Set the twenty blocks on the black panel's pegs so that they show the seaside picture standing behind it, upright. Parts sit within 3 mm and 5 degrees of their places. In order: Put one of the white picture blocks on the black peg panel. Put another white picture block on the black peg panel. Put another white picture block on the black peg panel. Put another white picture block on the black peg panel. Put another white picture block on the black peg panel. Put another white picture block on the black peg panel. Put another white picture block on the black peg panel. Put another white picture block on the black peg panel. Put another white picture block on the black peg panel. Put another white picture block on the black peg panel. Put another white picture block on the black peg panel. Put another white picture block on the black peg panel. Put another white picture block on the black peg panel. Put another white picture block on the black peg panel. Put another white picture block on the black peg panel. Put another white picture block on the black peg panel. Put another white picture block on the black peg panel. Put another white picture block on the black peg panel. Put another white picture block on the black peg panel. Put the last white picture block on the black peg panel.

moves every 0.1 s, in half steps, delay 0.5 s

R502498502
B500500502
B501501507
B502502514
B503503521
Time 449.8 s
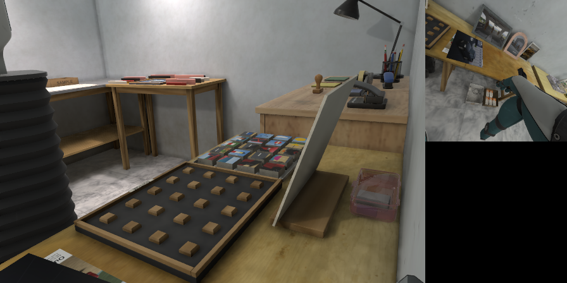C517 R347524344500600500560500420096t515488623i521606624m504606625r487607622l472604602e264431358

B504504528
B505506535
B506507541
B506507547
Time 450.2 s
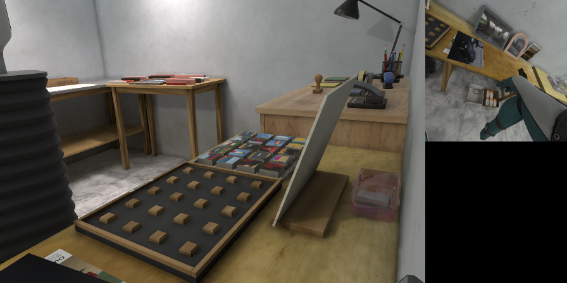C517 R349524344500600500561500421096t515488623i521606624m504606625r487607622l472604602e266431356

B507508553
B507509559
B508510565
B509511569
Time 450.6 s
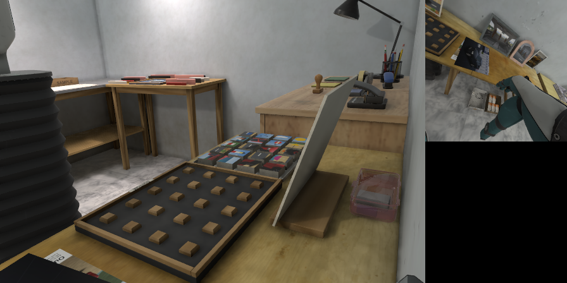C517 R363524345500600500569500428096t515488623i521606624m504606625r487607622l472604602e280431349

B510511573
B510512577
B510513580
B511513582
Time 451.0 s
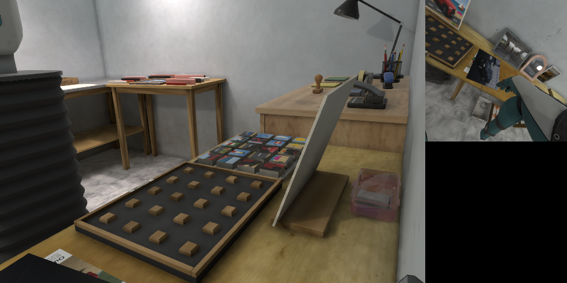C517 R390524352500600500582500442096t515488623i521606624m504606625r487607622l472604602e304431341

B511513584
B511513586
B511514587
B511514587
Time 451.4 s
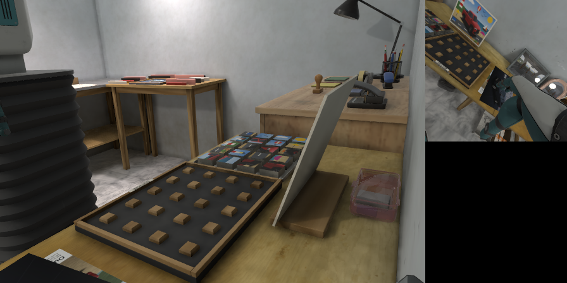C517 R416524364500600500591500460096t515488623i521606624m504606625r487607622l472604602e337431336

B511514586
B511513586
B510513585
B510513582
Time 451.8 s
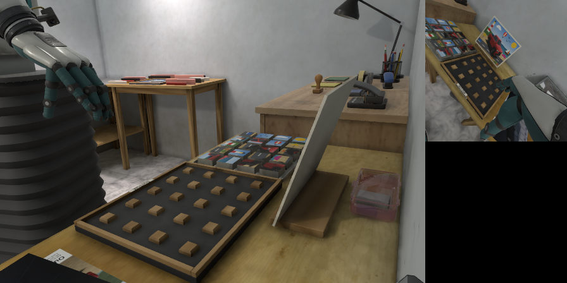C517 R444524386500600500599500484096t515488623i521606624m504606625r487607622l472604602e375431339

B510513580
B510512577
B509511572
B509511568
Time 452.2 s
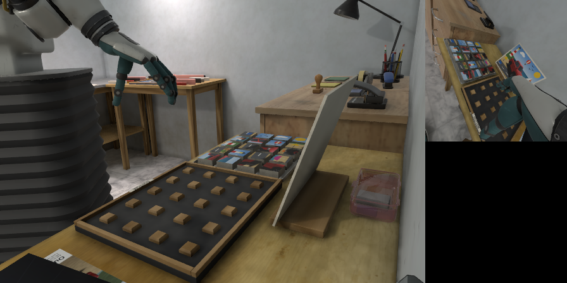C517 R466524415500600500600500509096t515488623i521606624m504606625r487607622l472604602e411431352

B509510565
B508509560
B507508553
B506507547
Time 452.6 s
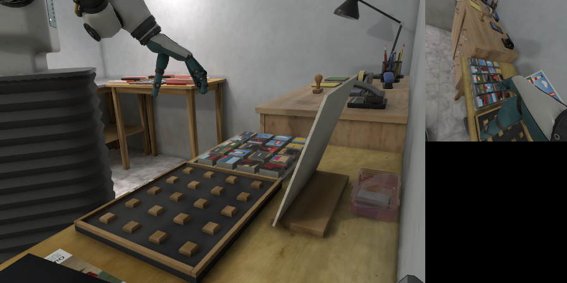C517 R479524445500600500595500531096t515488623i521606624m504606625r487607622l472604602e439431371

B505506542
B504506535
B504505528
B503503521
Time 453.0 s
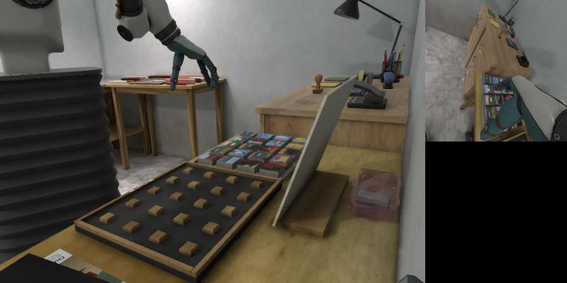C517 R484524470500600500588500548096t515488623i521606624m504606625r487607622l472604602e458431390

B502502515
B501501508
hold
hold
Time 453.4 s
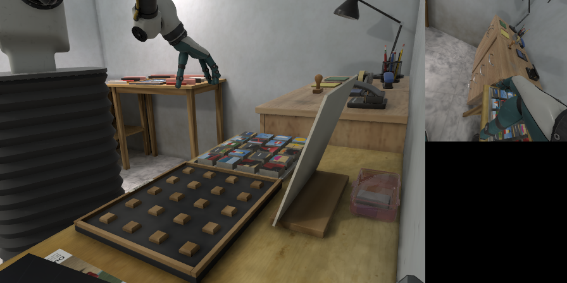C517 R485524487500600500582500558096t515488623i521606624m504606625r487607622l472604602e467431403

hold
hold
hold
R500498502
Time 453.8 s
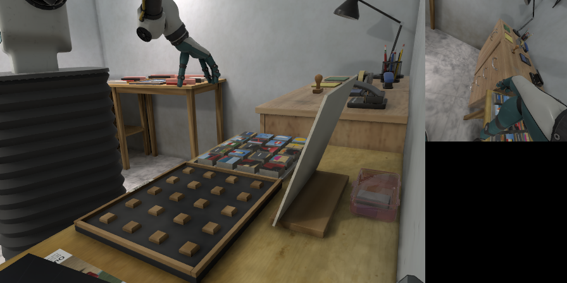C517 R485524489500600500581500559096t515488623i521606624m504606625r487607622l472604602e470431407

R506496499
R517494492498502496500
R530494485499504494500
R541494477499504494500
R548494469499504494500
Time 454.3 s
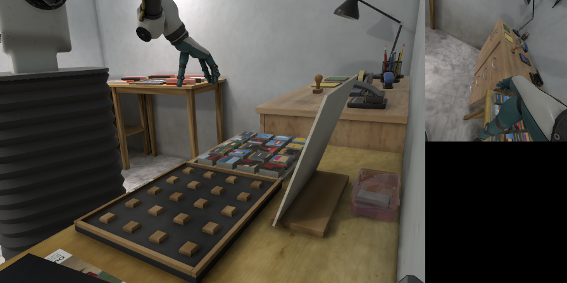C517 R485524489500600500581500559096t515488623i521606624m504606625r487607622l472604602e470431407

R554496464497504494500
R555500460497504494500
R553504456496506496500
R547510455
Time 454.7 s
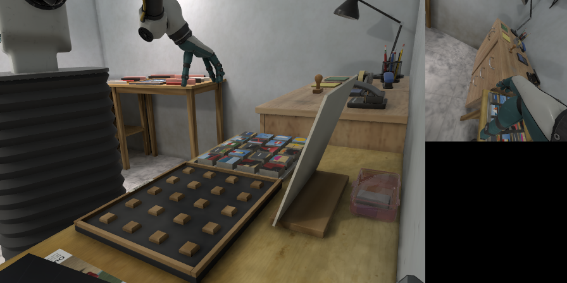C517 R490523486503600499582498558096t515488623i521606624m504606625r487607622l472604602e468435402

R541516458498502500500
R537522462498500502500
R528526469500498504500
R521528478502496504500
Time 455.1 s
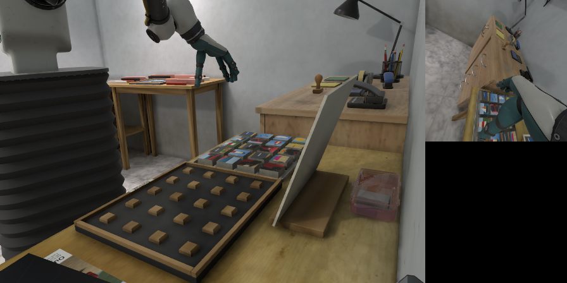C517 R502523478506600497583496555096t515488623i521606624m504606625r487607622l472604602e461447391

R512528485504494504500e466586494
R509526491504494504500e470578499
R504522498504494504500e475568503
R502516500502496504500e485542504
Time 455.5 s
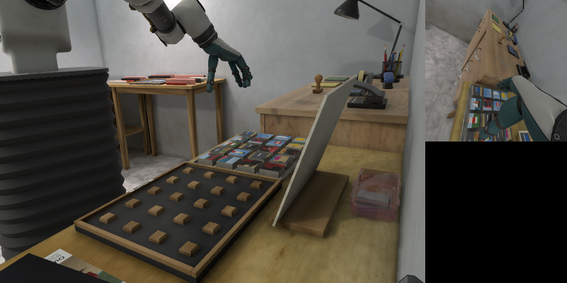C517 R509528470504600497584498555096t515488623i521606624m504606625r487607622l472604602e454463385

R500508502502498502500
R500502504
hold
hold
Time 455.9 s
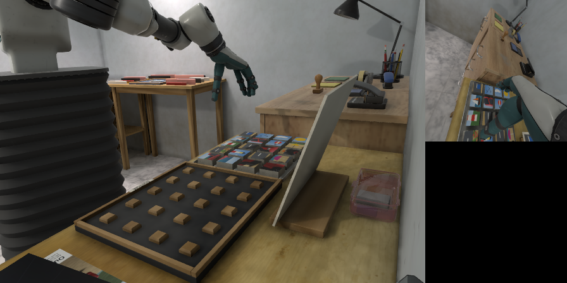C517 R511533467501600499581500558096t515488623i521606624m504606625r487607622l472604602e448478385

hold
R500498502
hold
Re496508502
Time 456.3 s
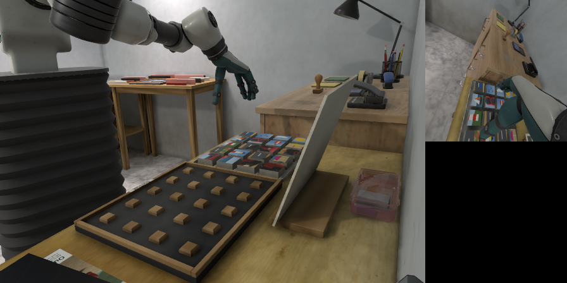C517 R511535467500600500581500559096t515488623i521606624m504606625r487607622l472604602e446483385

Re487528509
Re478544516
R498500502e473548521
Re469546527
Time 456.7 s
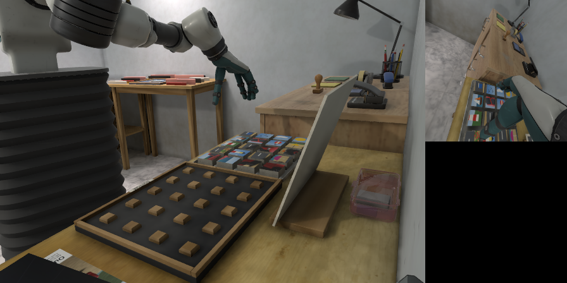C517 R511535467500600500581500559096t515488623i521606624m504606625r487607622l472604602e447482385

Re468538531
Re468528533
Re468518535
Re468510533
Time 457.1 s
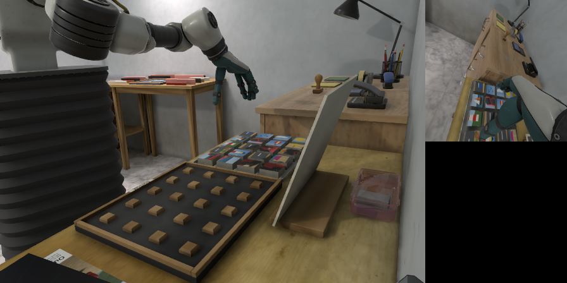C517 R511535467500600500581500559096t515488623i521606624m504606625r487607622l472604602e443489388

Re470502531
Re472496529
Re475490527
Re477484526
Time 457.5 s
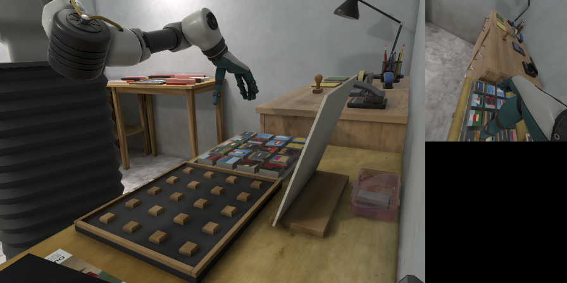C517 R511535467500600500581500559096t515488623i521606624m504606625r487607622l472604602e437496395

Re479482524
R500498502e482482520
Re486482517
Re490484513
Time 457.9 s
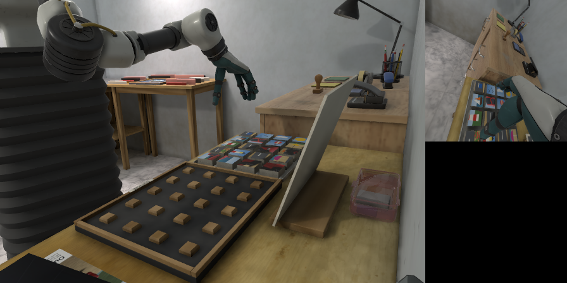C517 R511535467500600500581500559096t515488623i521606624m504606625r487607622l472604602e431496401

R498498502e493486509
Re496490504
hold
hold
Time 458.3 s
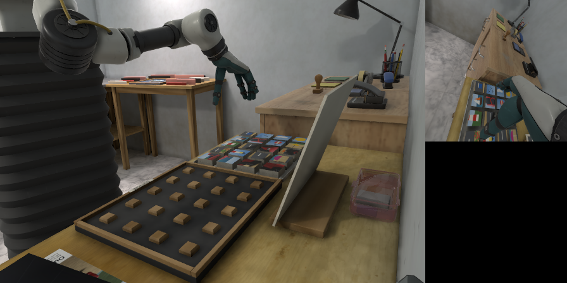C517 R511535467500600500581500559096t515488623i521606624m504606625r487607622l472604602e427492406

hold
hold
hold
hold
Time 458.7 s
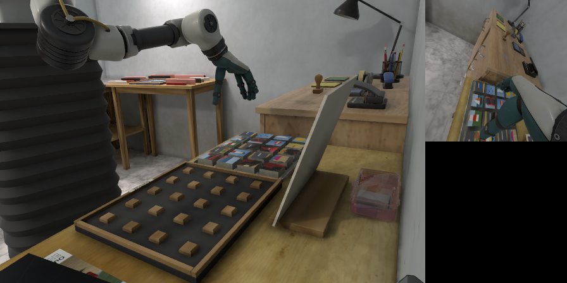C517 R511535467500600500581500559096t515488623i521606624m504606625r487607622l472604602e426491408

hold
Ri501500500r500489501l500498501
Ri502500500m501500500r500458494l502476507
R500496502i502500500m502500500r502437467l506446496
Rm502500500r503449447l507439468
Rr502476457l505461455
Rl501489465
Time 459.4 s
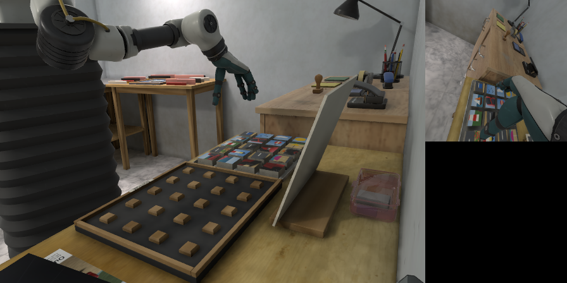C517 R511535467500600500581500559096t515488623i521606624m504606625r487604622l472604603e426491407

Rl500501484
Rt500501500i501499500m500499500r500501495
R507502513500508500500t500512501i501485501m500488500l501500497
R517510528500520500500i500485501
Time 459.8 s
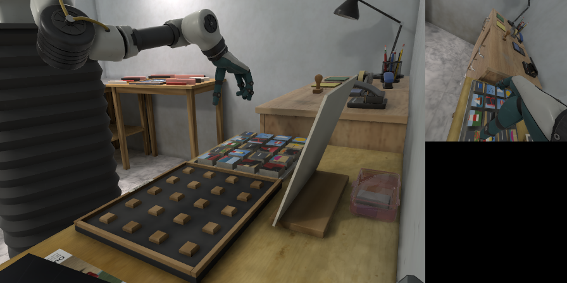C517 R511535467500600500581500559096t515488623i523606624m506606625r490540580l478541587e426491407

R527526545500542500500t500514501i500487500m500488500
R532546554498562500500t500512500i500489500m500488500
R532558556498574500500t500513500i500488500m500488500
R528560552498578498500t500511500i500495500m500488500
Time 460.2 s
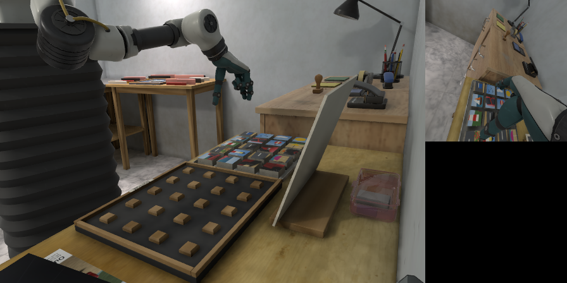C517 R512535468500600500582500558096t515491624i524601625m506603625r490540567l479539561e426492409

R525560543498578498500t500505500i500496500m500495500
R522560539500580498500t500503500m500496500
R518552532500574498500t500503500i500496500r500500499l500500499
R515546528498566498500t501512498i499492499m500493498r500500497l500500498
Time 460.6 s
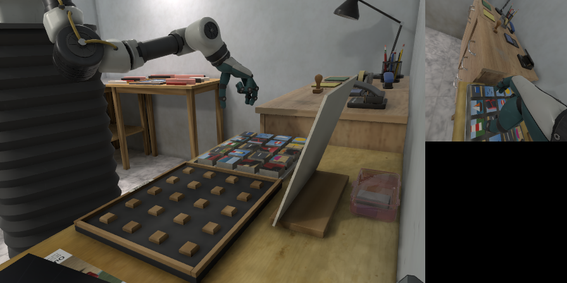C517 R518544477499600500597501524061t515508624i524583625m506586625r490540567l479539560e423502435

R510536519498550500500t500504500i500497500m500497500r500500499l500500499
R507522513500534500500t500497500i500502500m500501500r500500501
R501510506500520498500l500500501
hold
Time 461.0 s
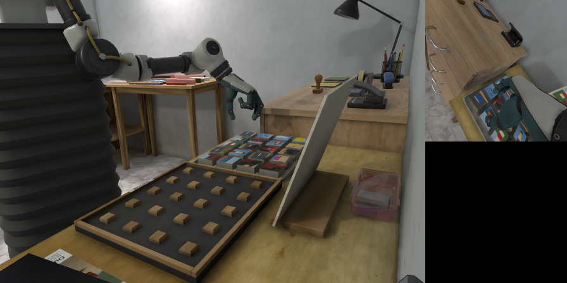C517 R522556485500600501596501472049t515515624i524579625m506579625r490540566l479539560e426501457

hold
hold
hold
hold
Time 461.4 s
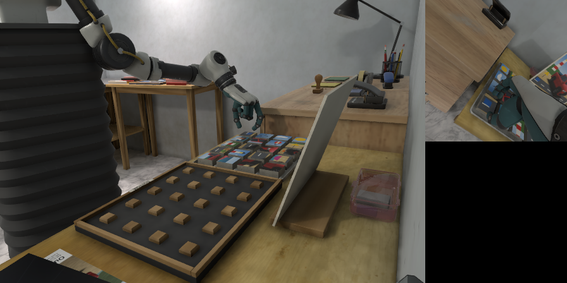C517 R524562488500600500585500448044t515518624i524577625m506577625r490540566l479539559e432497466

hold
R498494500
R496492500
hold
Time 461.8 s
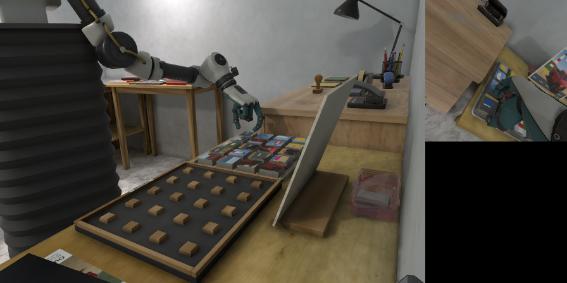C517 R524562488500600500584500446049t515515624i524578625m506579625r490540566l478539560e432497467

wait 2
R498510502498500498500
R498522502
R496524504498500498500
R496516504
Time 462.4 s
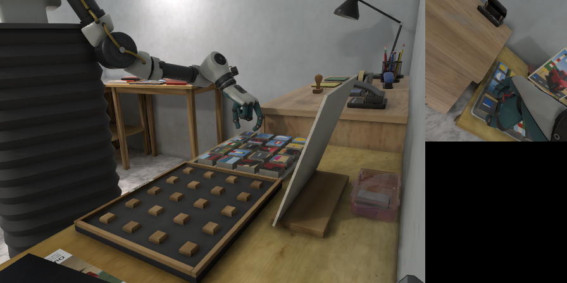C517 R524561488500600500584500446049t515515624i524578625m506579625r490540566l478539560e431498466

R493510505
R492508503
hold
R494500501t500506500i500495500m500495500
R498498502
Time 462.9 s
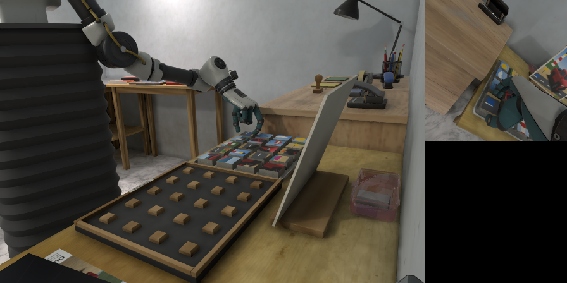C517 R524565488502600499584498446049t515515624i524578625m506579625r490540566l478539560e432497468

R498496502i500495500
R500486502t500506499r500501499
R498474502t502522495i499491498m500491497r500501498l501501498
R496462498502500502500t503536489i498484496m500484495r500500497
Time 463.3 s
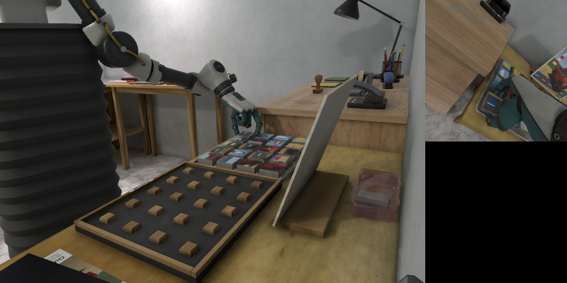C517 R523567488502600499584498446047t515516624i524577625m506578625r490540566l478539560e431497468

R493458491502500504500t504539487i498481495m500481494r500500497l501500497
R485462476i498479495m499480494r500500497l500500498
R475474459t504538486m499480493r500500497l500500498
R459482435t504539486r500500497l500500498
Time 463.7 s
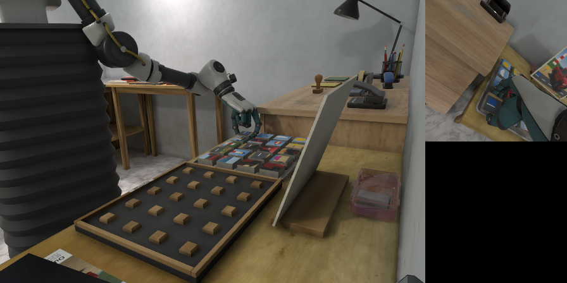C517 R523565489502600499584498446042t515519624i524575625m506575625r490540565l479539559e431497468

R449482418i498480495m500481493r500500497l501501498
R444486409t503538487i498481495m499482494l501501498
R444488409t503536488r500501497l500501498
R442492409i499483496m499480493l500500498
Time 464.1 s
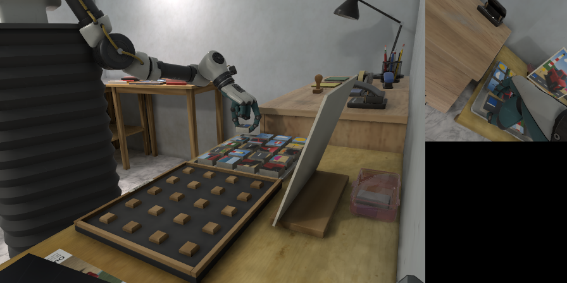C517 R521560486500600500584500446040t515520624i523574625m506574625r490540562l479540556e427500463

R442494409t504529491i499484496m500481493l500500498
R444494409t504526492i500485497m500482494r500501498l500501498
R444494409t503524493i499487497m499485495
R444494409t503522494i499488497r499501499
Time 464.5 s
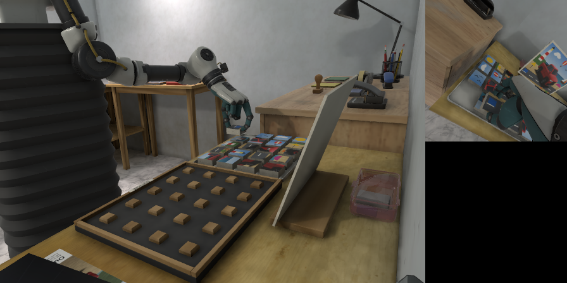C517 R512557470500600500584500446035t514523624i523572625m506575626r490540559l479541554e416505446

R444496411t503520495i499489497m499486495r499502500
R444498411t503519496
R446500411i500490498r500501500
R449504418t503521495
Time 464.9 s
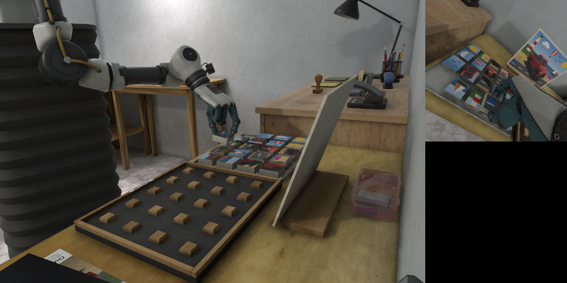C517 R500556451500600500584500446035t514523624i524571625m507575626r490541556l478541551e406503425

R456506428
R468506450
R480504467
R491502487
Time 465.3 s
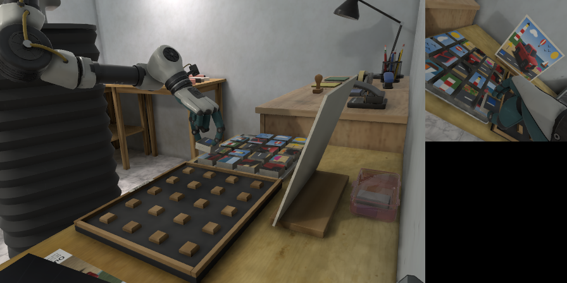C517 R488556431500600500584500446036t515522624i523571625m507574626r490543556l478542551e399493402

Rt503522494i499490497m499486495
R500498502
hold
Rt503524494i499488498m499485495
